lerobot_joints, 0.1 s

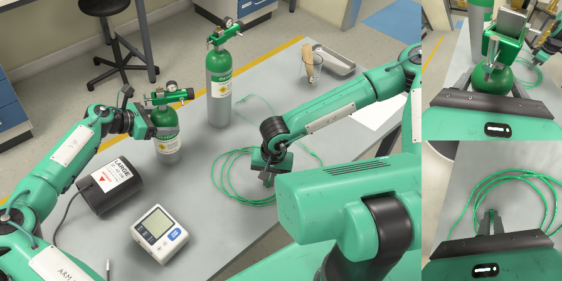R joints 110 44 -125 123 -89 66 -65, 469 -201 814, 0 0 -100, 65 76 0, 9. L joints 95 29 -103 73 -19 47 -79, 712 -1 959, 0 -90 -44, -100 1 0, 81. Torso joints 525. Base. Camera -45 258 1744, 59 -31 -74, -48 -87 -2
{"right_j1.pos": 110.2, "right_j2.pos": 44.5, "right_j3.pos": -124.6, "right_j4.pos": 123.3, "right_j5.pos": -89.2, "right_j6.pos": 65.6, "right_j7.pos": -65.3, "right_grip.pos": 8, "left_j1.pos": 94.8, "left_j2.pos": 28.6, "left_j3.pos": -103.5, "left_j4.pos": 73.3, "left_j5.pos": -19.3, "left_j6.pos": 47.0, "left_j7.pos": -78.7, "left_grip.pos": 73, "t1.pos": 525.4, "forward.pos": 0.0, "left.pos": 0.0, "turn_left.pos": 0.0}

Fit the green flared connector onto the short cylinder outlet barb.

{"right_j1.pos": 110.6, "right_j2.pos": 44.0, "right_j3.pos": -124.0, "right_j4.pos": 123.1, "right_j5.pos": -88.2, "right_j6.pos": 66.1, "right_j7.pos": -61.9, "right_grip.pos": 0, "left_j1.pos": 94.8, "left_j2.pos": 28.7, "left_j3.pos": -103.5, "left_j4.pos": 73.5, "left_j5.pos": -19.3, "left_j6.pos": 47.0, "left_j7.pos": -78.7, "left_grip.pos": 54, "t1.pos": 525.4, "forward.pos": -0.1, "left.pos": 0.0, "turn_left.pos": 0.0}
